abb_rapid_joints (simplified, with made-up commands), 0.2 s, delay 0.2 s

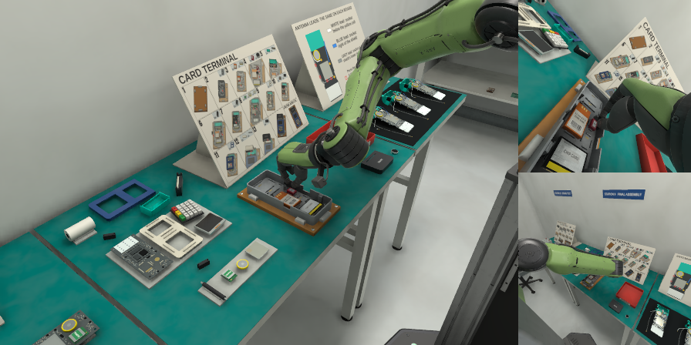R joints -38 56 124 -103 104, 217 -486 870, -20 -25 -95, 21 -96 21, 0, tips 15 37 124, 16 56 126, 6 43 74, -10 40 66. Torso joints 758. Base. Camera 787 66 1443, -53 -63 -57, -76 65 0
MoveAbsJ [-37.9,56.0,124.0,-103.0,103.8], v10, fine, tool0;
g_MoveTo 0.0;
Set_thumb [14.9,36.7,124.4];
Set_index [16.0,55.8,125.6];
Set_middle [6.4,43.3,74.2];
Set_ring [-10.2,40.3,66.2];
Set_torso [757.8];
Set_base [0.0,0.0,0.0];

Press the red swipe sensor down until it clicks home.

MoveAbsJ [-37.6,55.1,122.6,-101.5,103.1], v30, fine, tool0;
g_MoveTo 0.6;
Set_thumb [15.8,44.4,122.7];
Set_index [17.5,47.0,124.0];
Set_middle [6.4,43.7,74.1];
Set_ring [-10.2,40.3,65.2];
